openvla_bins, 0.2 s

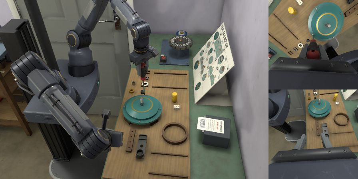R -80 172 943, 16 6 98, 98 6 -17, 50. L 42 -89 1233, 6 75 66, -78 45 -44, 32. Base. Camera 958, -6 -75 -66

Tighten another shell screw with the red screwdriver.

128 128 128 128 128 128 117 128 129 127 123 65 73 0 128 128 128
